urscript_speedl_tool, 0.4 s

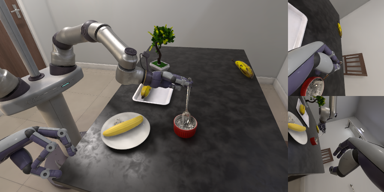R -210 338 221, 80 58 -17, 53 -54 65, 41, tips 16 23 136, 25 80 138, 5 80 138, -11 31 88. L 151 360 555, 85 4 -53, -45 -48 -75, 0, tips 16 -45 136, 23 -57 138, 5 -57 137, -11 -28 70. Camera 523, -4 59 80, 100 6 0

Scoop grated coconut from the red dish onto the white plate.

speedl(in_tool([0.000, 0.000, 0.000, 0.00, 0.00, 0.00]), a=5) # right
rq_move(158) # right
set_thumb([0.000, 0.000, 0.000]) # right
set_index([0.000, 0.000, 0.000]) # right
set_middle([0.000, 0.000, 0.000]) # right
set_ring([0.000, 0.000, 0.000]) # right
speedl(in_tool([-0.054, -0.049, -0.013, 0.10, 0.15, -0.43]), a=5) # left
rq_move(255) # left
set_thumb([0.000, 0.000, 0.000]) # left
set_index([0.000, 0.000, 0.000]) # left
set_middle([0.000, 0.000, 0.000]) # left
set_ring([0.000, 0.000, 0.000]) # left
